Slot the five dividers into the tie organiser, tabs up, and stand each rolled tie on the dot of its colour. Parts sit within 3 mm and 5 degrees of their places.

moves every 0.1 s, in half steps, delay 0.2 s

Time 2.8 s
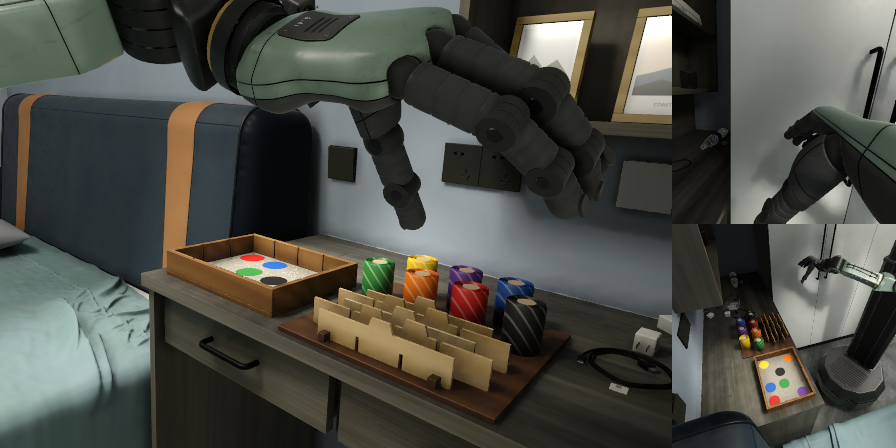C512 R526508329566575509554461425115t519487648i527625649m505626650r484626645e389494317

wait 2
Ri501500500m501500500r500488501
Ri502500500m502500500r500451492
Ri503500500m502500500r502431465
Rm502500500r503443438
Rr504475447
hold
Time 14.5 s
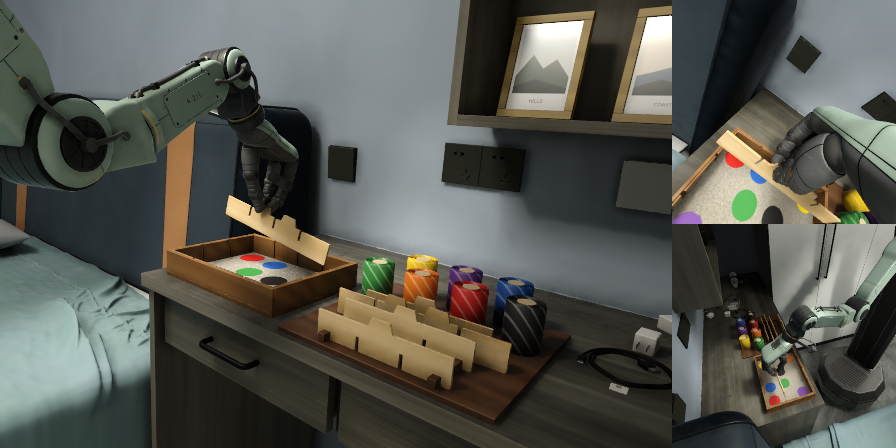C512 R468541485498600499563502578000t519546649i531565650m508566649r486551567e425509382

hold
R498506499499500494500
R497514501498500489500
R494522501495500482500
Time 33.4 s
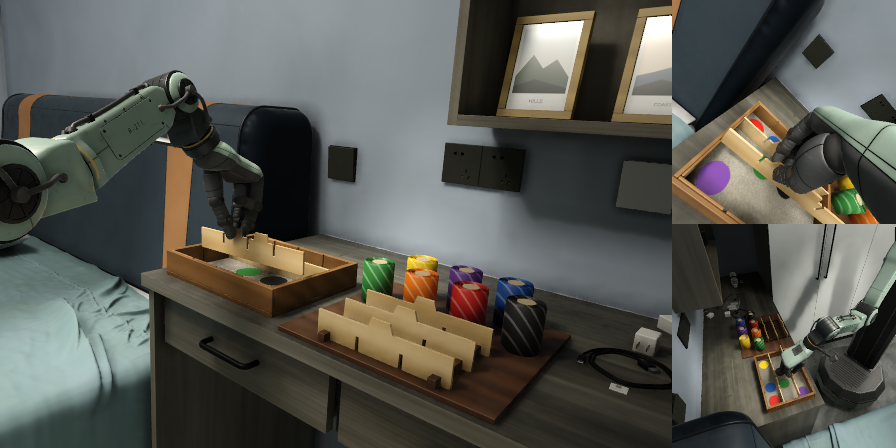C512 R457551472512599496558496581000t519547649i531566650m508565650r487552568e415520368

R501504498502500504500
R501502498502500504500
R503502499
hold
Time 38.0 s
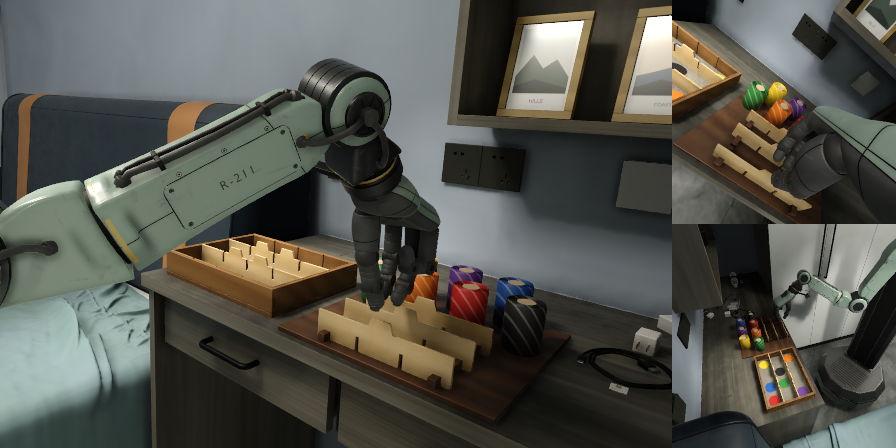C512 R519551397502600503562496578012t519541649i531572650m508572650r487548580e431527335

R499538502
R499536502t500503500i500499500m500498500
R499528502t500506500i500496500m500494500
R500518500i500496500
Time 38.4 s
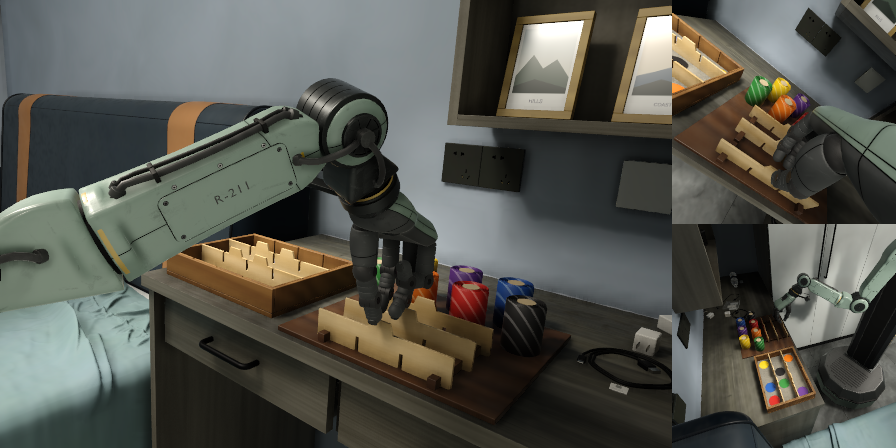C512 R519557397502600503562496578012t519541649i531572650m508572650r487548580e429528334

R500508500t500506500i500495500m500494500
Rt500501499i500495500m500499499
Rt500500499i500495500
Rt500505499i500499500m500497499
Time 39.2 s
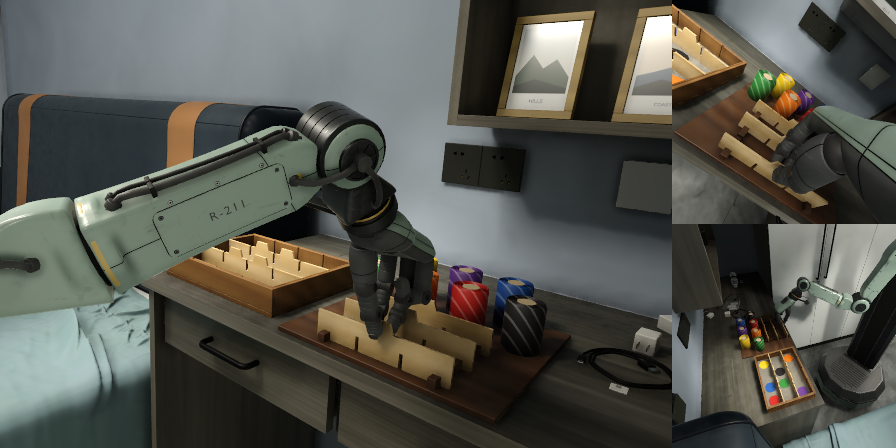C512 R519559397502600503562496578000t519547649i531566650m508566651r487548577e428528333

R480414530500482500500r500500497
R469430547500472500500m500494497r500500497
R462452559499466502500r500501497
R458470564499462502500
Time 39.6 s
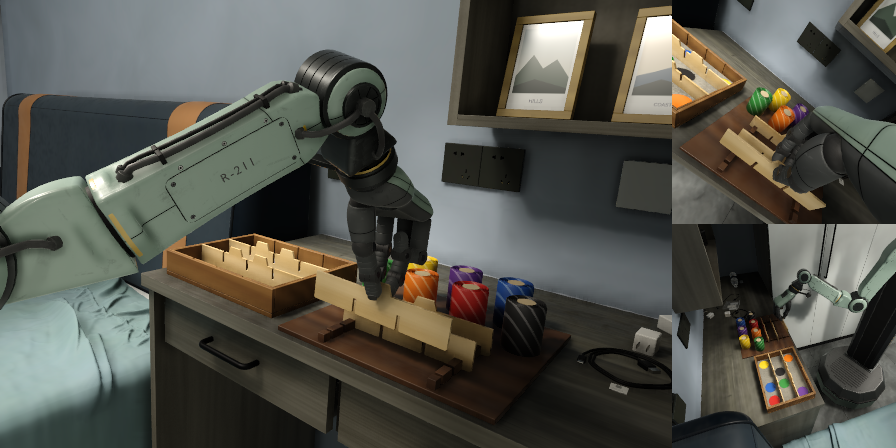C512 R515543403503600504552495585000t519547649i531566650m508565650r487548573e434526337

R460482565502462501500r500501497
R458490564502462501500
R457494562502462501500m499494497r500501497
R458494564502462501500
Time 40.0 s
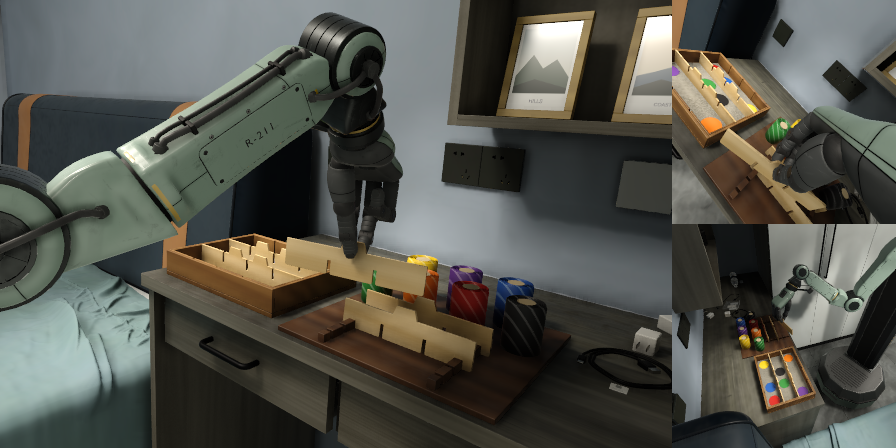C512 R507539415501600504529496596000t519547649i531566650m509565650r487550570e438523344

R459498562502462501500
R458500564502462501500r500501499
R458500564502462501500
R458498561502464501500
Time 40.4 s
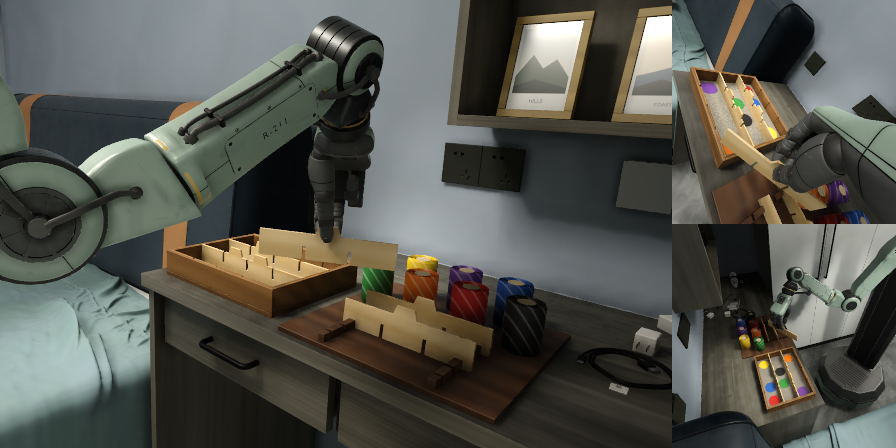C512 R497538431500600504497496600000t519547649i531566650m508565650r487551567e442520351

R458498561502464501500
R458500564500462500500
R458500564500462500500
R459502562502464501500
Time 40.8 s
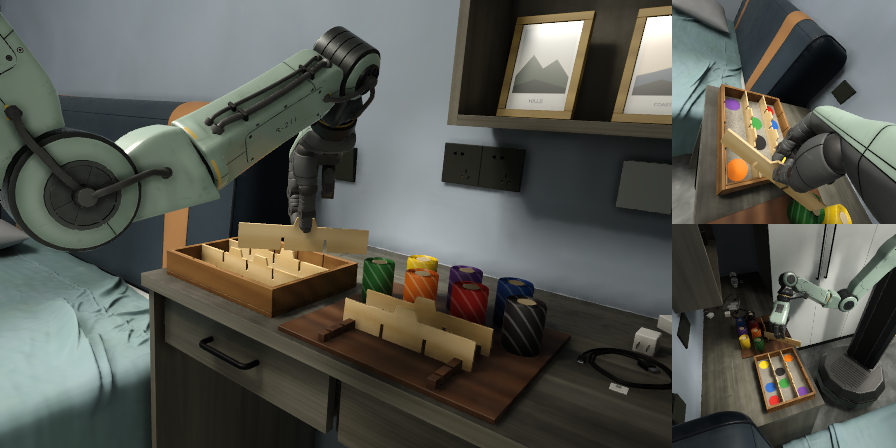C512 R487538445498600504468496595000t519547649i531566650m508565650r487551567e445514361

R459504562502464501500
R458506561502462501500
R457510562502462501500
R459518562500464500500
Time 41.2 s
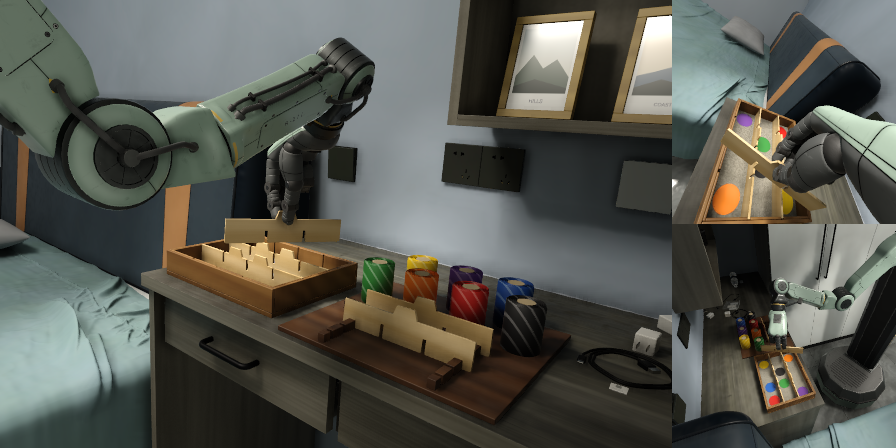C512 R478539459497600503442495582000t519547649i531566650m508565650r487551567e447506373

R463524557500466500500
R471532543502474501500
R482538527503484499500
R491526511
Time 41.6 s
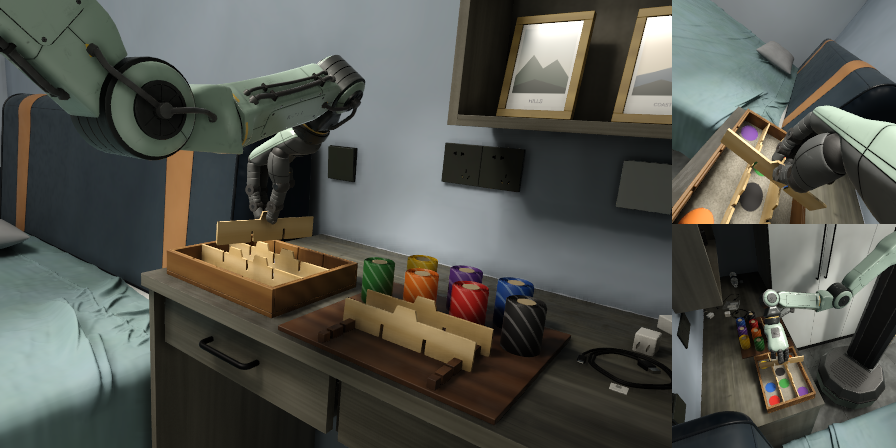C512 R470544471495600502424495565000t519547649i531566650m508565650r487551567e449495385

hold
hold
R501500498
hold
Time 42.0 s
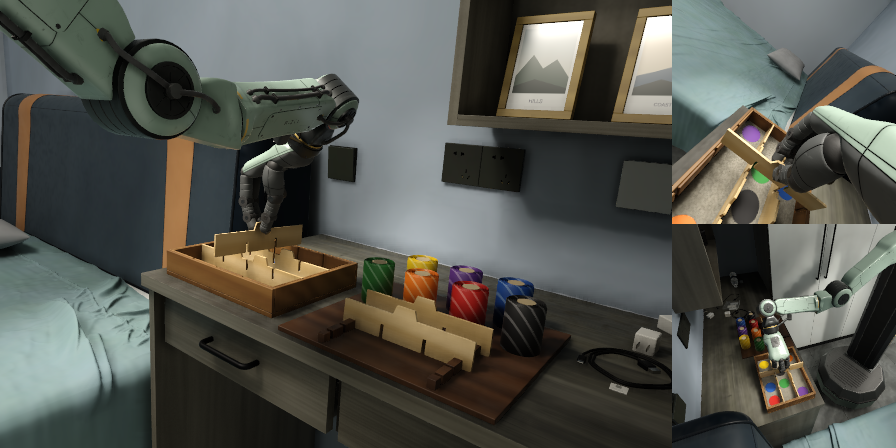C512 R469548473496600503422495562000t519547649i531566650m508565650r487551567e449494386

R501504498502494501500
R502506497503490499500
R502506497501492498500
R501506498
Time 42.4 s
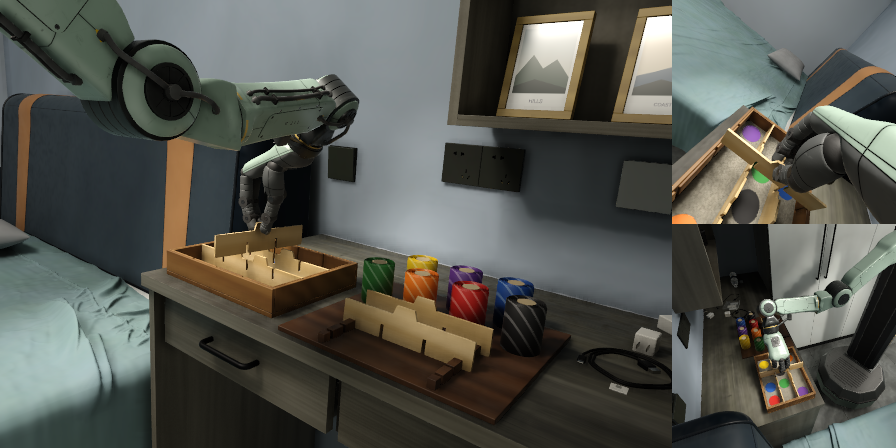C512 R469549472496600504420494559000t519547649i531566650m508565650r487551567e449493386

R502506501497500501500
R502508501496500502500
R502506501
R502506501499500502500t501509497m499493496
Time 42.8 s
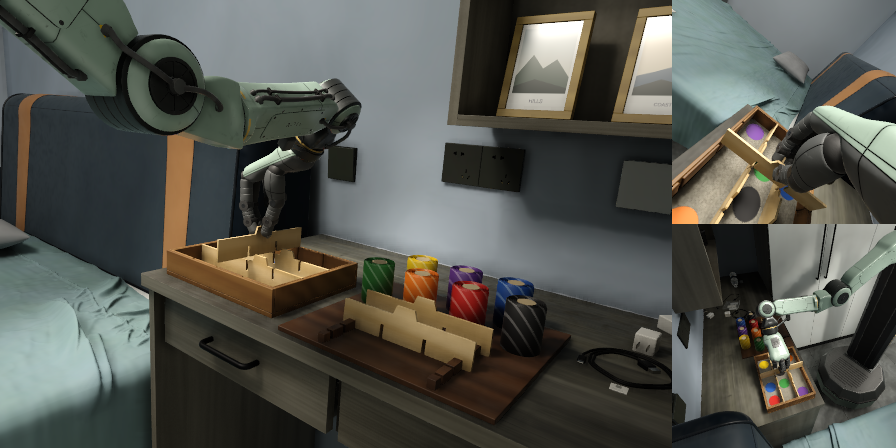C512 R470550472496600503419495558000t519547649i531566650m508565650r487551567e450491388

R500506500500500500500
R500504500504500498500
R498506499505500496500
R498504499505500496500
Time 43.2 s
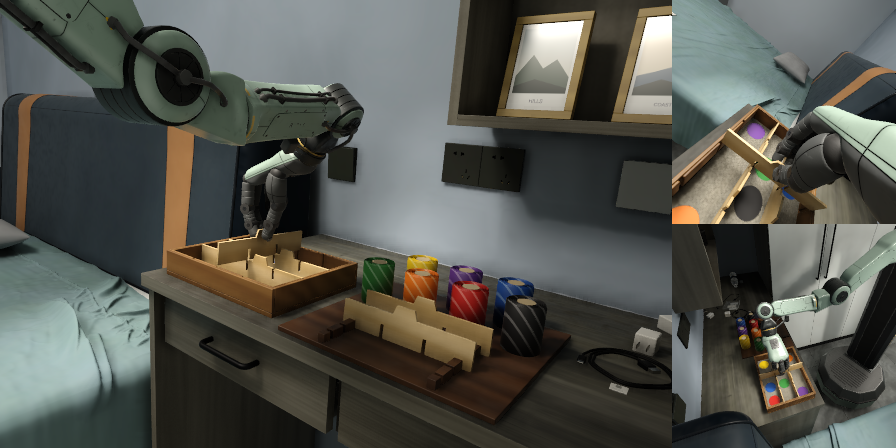C512 R470551472495600502419495558000t519547649i531566650m508565650r487551567e450492387

R498504499
R498506499501500498500
hold
hold
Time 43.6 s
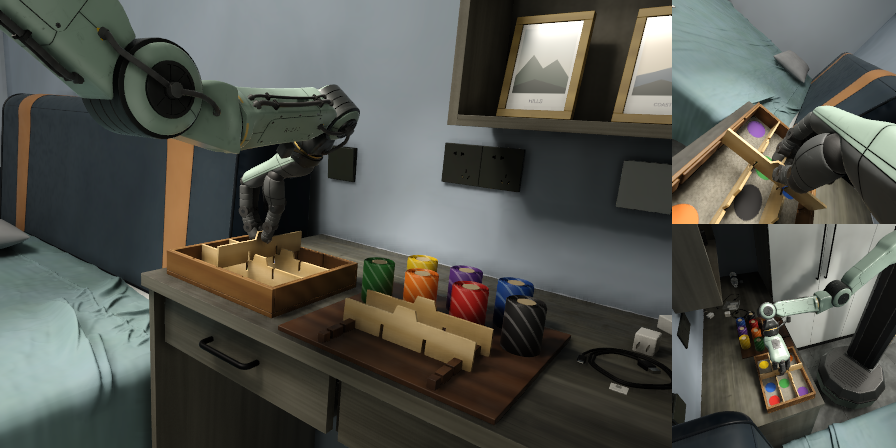C512 R469553472497600505419495558000t519547649i531566650m508565649r487551567e449494386

hold
R500508500498500499500
R497518501497500498500
R499528502497500498500
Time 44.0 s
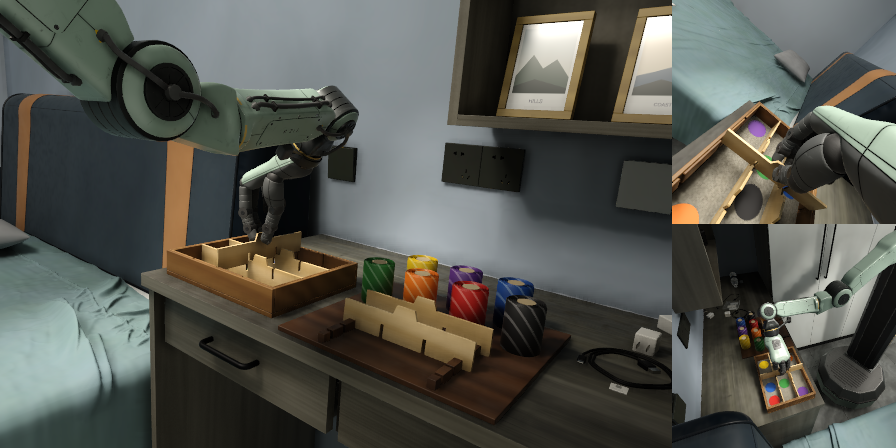C512 R469554472498600504418496558000t519547649i531566650m508565649r487551567e449494386

R500532500
R500526500
R500518500t500507498m500495498
R500510500t500502499i500499499m500498499
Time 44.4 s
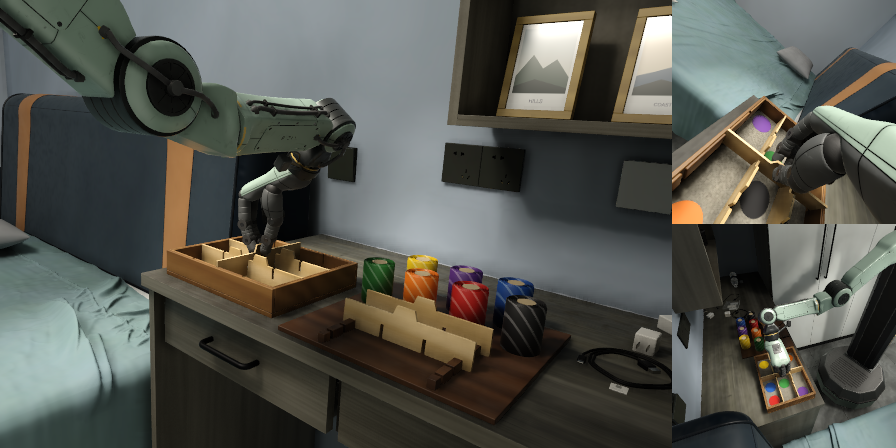C512 R469560472499600503418497558000t519547649i531566650m508565649r487551567e449493387

R500506500t500499500i500501500m500501500
hold
Ri500501500m500501500
Rt500499500i500501500m500501500
Rt500497500i500503500m500503500
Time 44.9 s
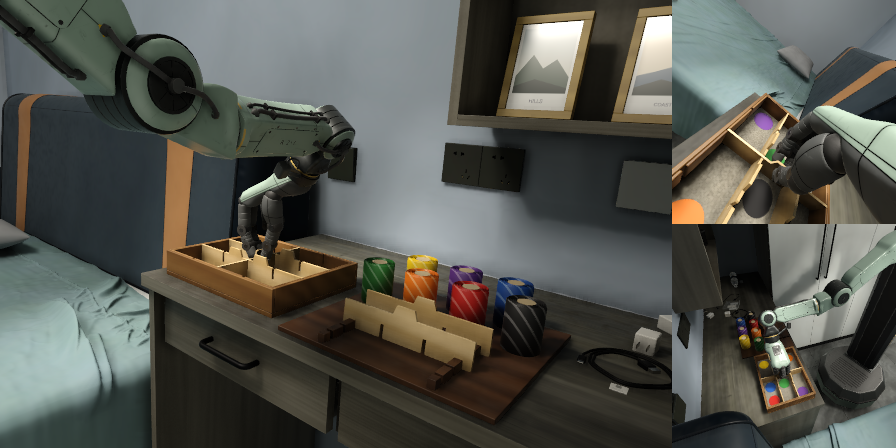C512 R469561472499600503418497558003t519545649i531567650m508566650r487551567e449493387

Rt500494500i500505500m500505500r500499504
R498498499t500496500i500503500r500498506
R501480498r500499506
R505460496500504500500r500499507
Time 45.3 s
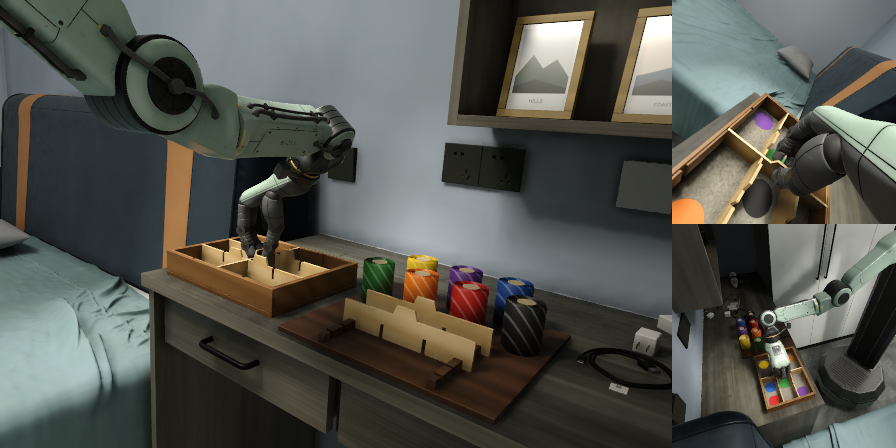C512 R469561472499600503418497558011t519541649i531571650m508570650r487550569e449493387

R519454482500514500500r500499506
R531458463500526500500r500499505
R541468453499532502500
R546480449501536503500t500501500
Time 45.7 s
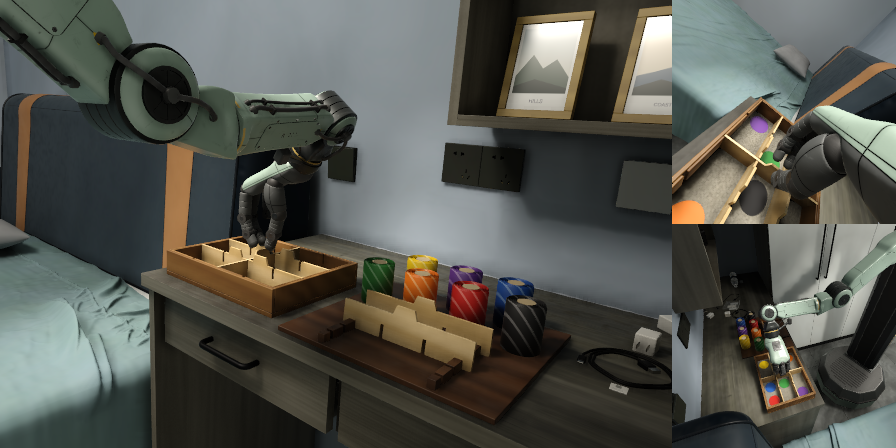C512 R472553469500600503423498564012t519540649i531572650m508571650r487549578e448499381

R547490450501538503500
R547494450500536500500
R547496450500536500500
R547498450499538502500
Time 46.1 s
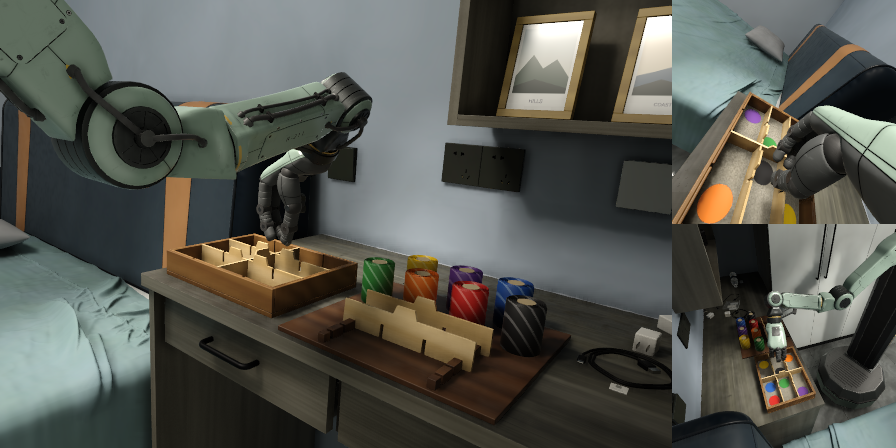C512 R483549457500600504446496584012t519541649i531572650m508571650r487548580e447508370

R547500450499536502500
R546500451500536500500
R547500450498536499500
R546500449498536499500
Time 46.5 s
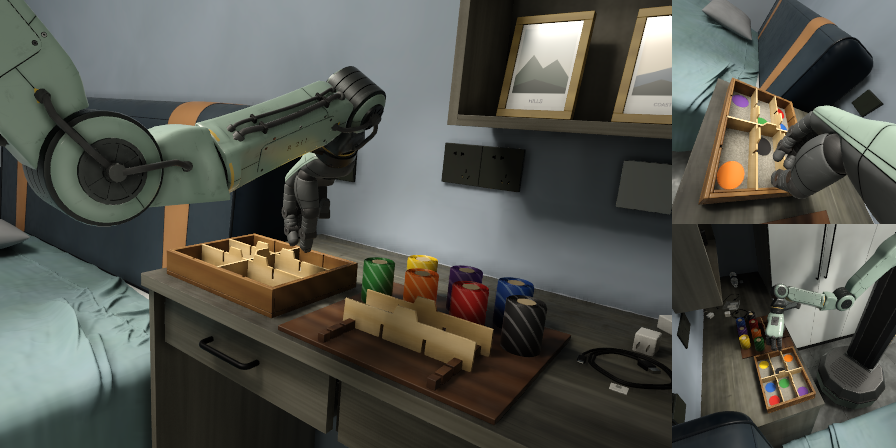C512 R492548447500600505468496595011t519541649i531572650m508571650r487548580e446514360

R545500450500536500500
R547500450500538500500
R547500450500538500500
R546502451500536500500
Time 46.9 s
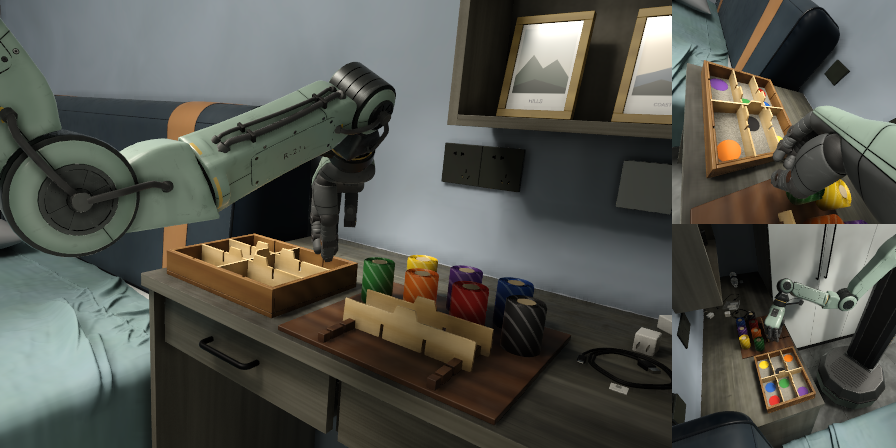C512 R503548436500600504496496600011t519541649i531572650m508571650r487548580e444518352

R546502451498536499500
R547502450498536499500
R546502449500536500500
R547502450500536500500
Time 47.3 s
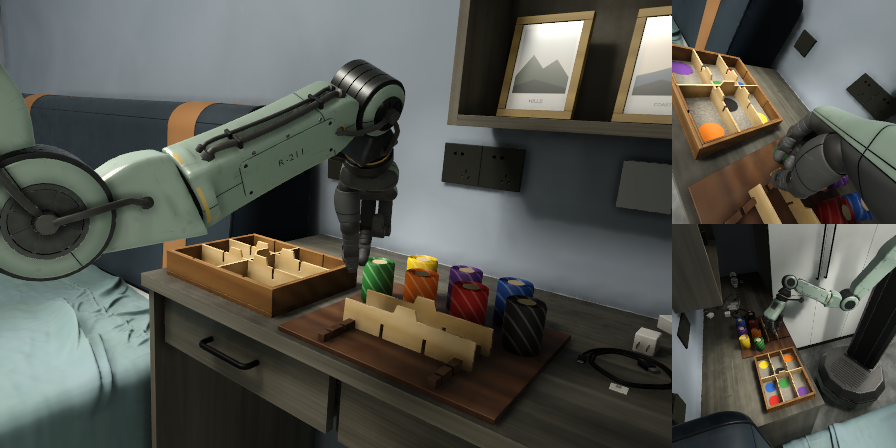C512 R513548425501600504524496597011t519541649i531572650m508571650r487548580e442521347

R545504450500536500500
R545504453500536500500
R538508460498530499500
R529510471498522499500
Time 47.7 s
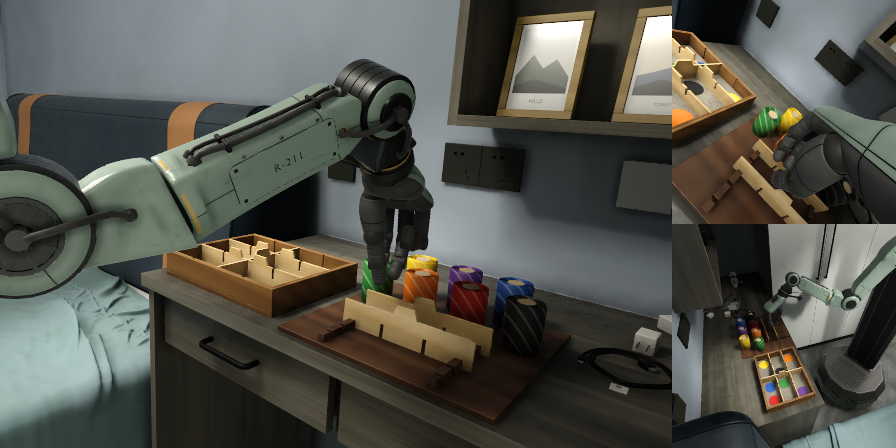C512 R525549412502600504553495585011t519541649i531572650m508571650r487548580e441522342

R514510483500514500500
R504504493
R501500498498500499500
hold
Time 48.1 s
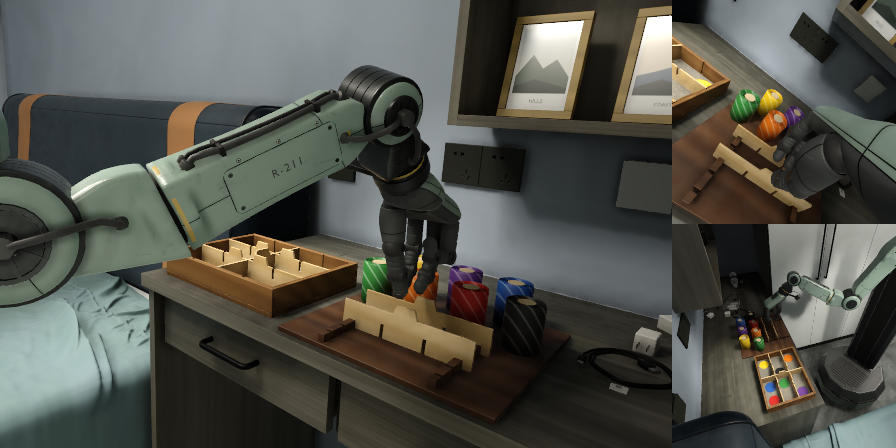C512 R528551408502600504563496578011t519541649i531572650m508571650r487548580e440523341

hold
R501512503
R498526506
R498536506
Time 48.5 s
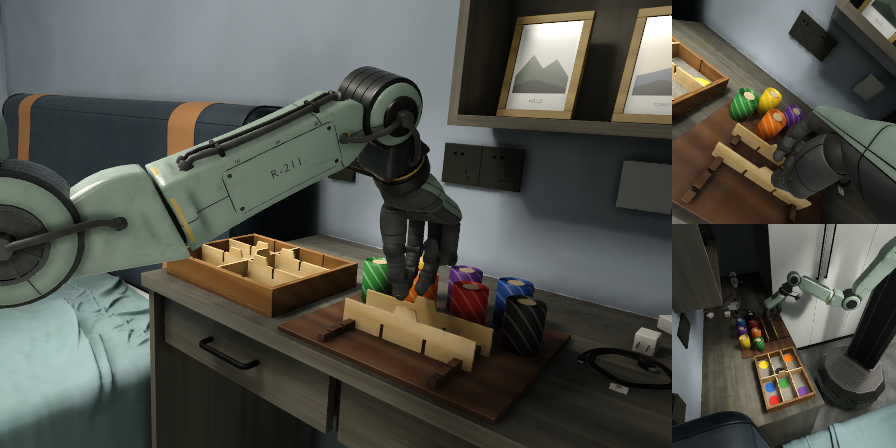C512 R529552408502600503562496578011t519541649i531572650m508571650r487548580e440523341

R499538502t500502500
R500532500t500505500i500496500m500496500
R500520500t500506500m500495500
R500510500t500506500i500495500m500495500
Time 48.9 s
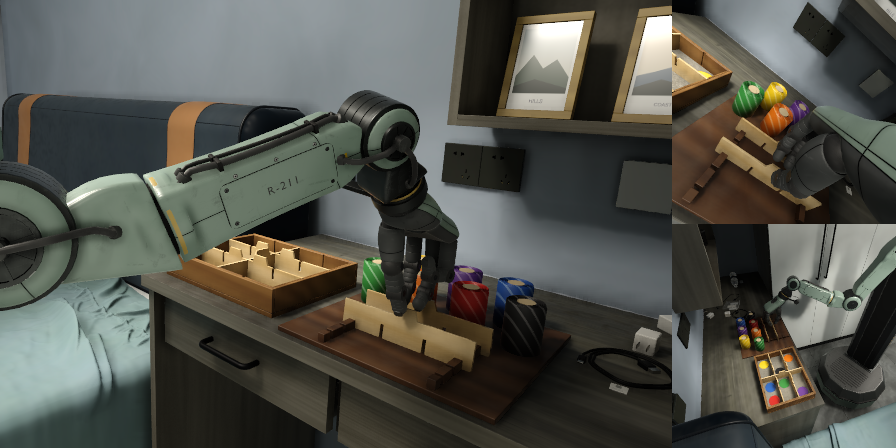C512 R528559409502600503562496578010t519542649i531571650m508571650r487548580e439524341

Rt500505500i500495500m500495500
Rt500501499i500495500m501500500
Rt500505498i499499499m500498499
Rt501510497i499498499m500497498r500500498
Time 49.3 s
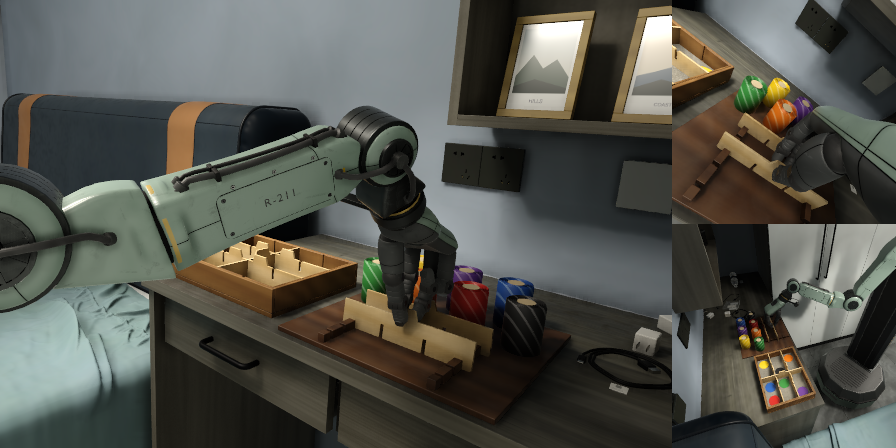C512 R529561409503600503562496578001t519546650i531566650m508566651r487548580e438524340

R500484500t501513496i499497498m499495498r500500496
R500462500t501511497
R494438506500496500500i499495498r500500496
R485420516500490500500r500500497
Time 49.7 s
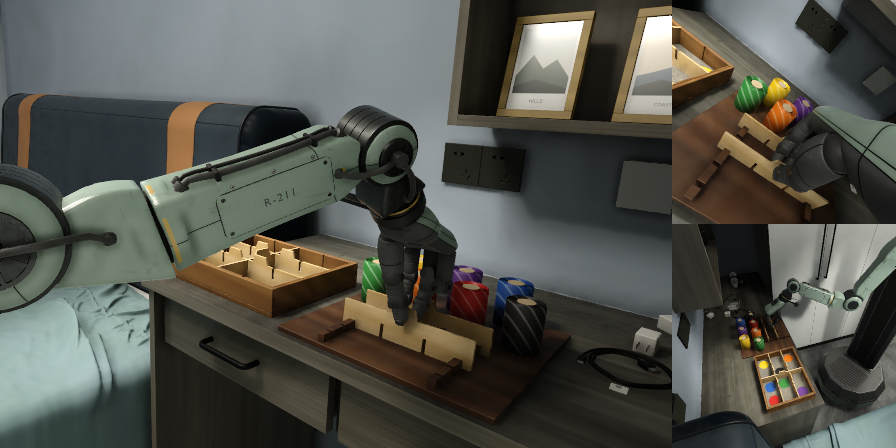C512 R529559409502600503562496578000t519548649i531567650m508567650r487548577e439524341

R469422532500480500500r500500497
R452440547502470501500r500501497
R444460556502466501500
R442474560502464501500r500501497
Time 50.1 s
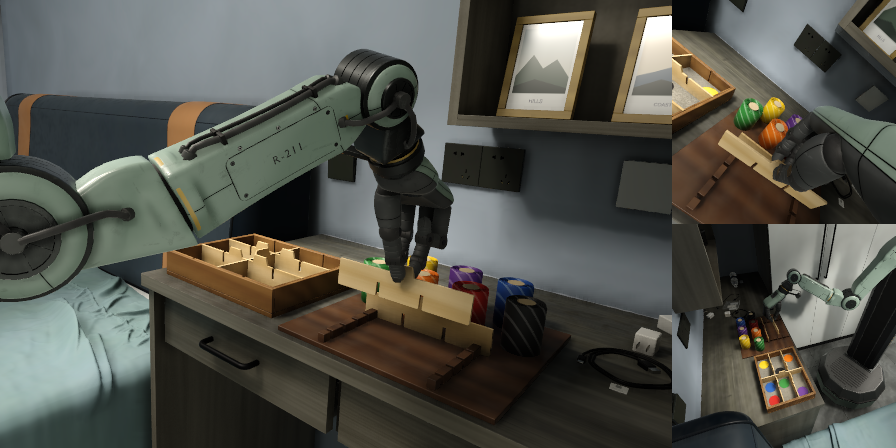C512 R522542415502600504550495586000t519548649i531567650m508567650r487549572e442521345

R443486558502464501500
R444492559503464502500r500501498
R444496559503464502500
R444500556502464501500r500502498
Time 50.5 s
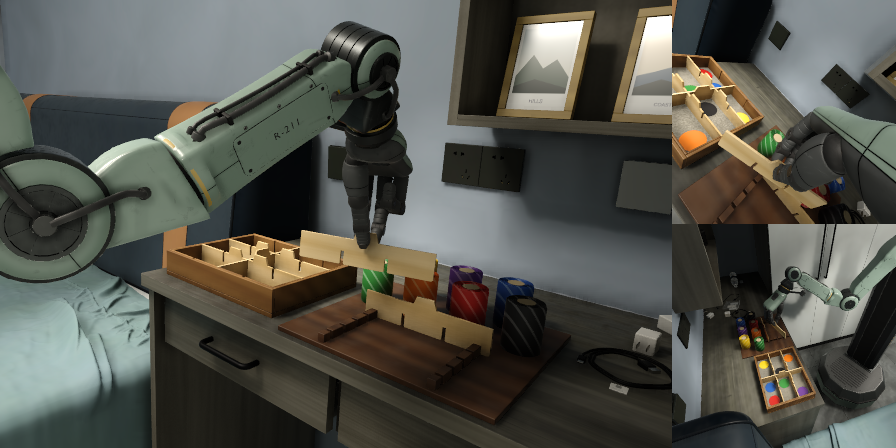C512 R511538426501600505529495596000t519548649i531567650m508567650r487550569e443520350

R442500555502464501500
R443498558503466502500
R443500558503466502500
R444500556503464502500
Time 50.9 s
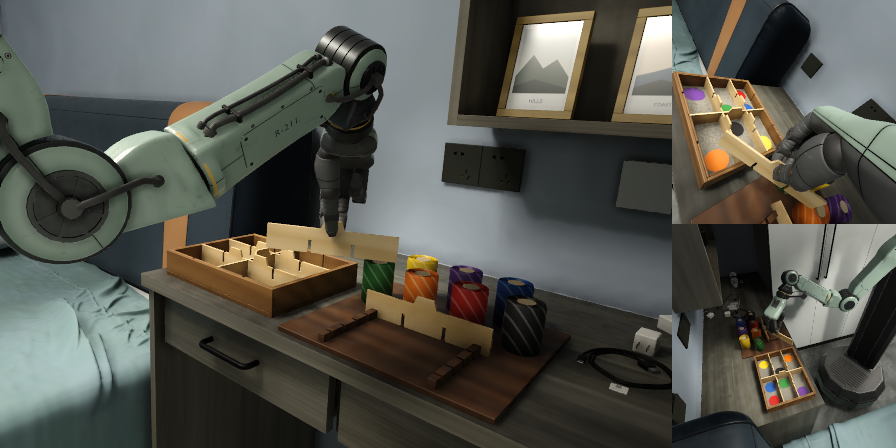C512 R497538441499600507499493600000t519548649i531567650m508567650r487552567e443517356

R444500556502464501500
R444498556502466501500
R444500556503466502500
R444500556503464502500
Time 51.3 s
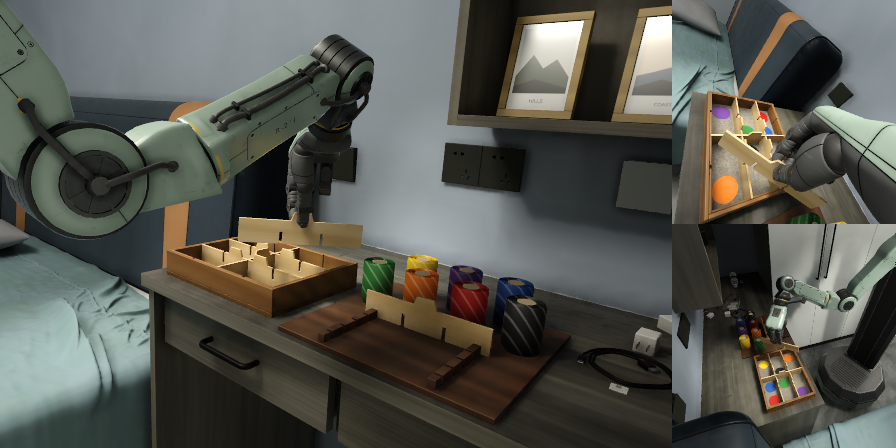C512 R484538454496600507472492596000t519548649i531567650m508567650r487552567e444513364

R443500558502464501500
R443502558503466499500
R444506556504466501500
R444508556503466502500
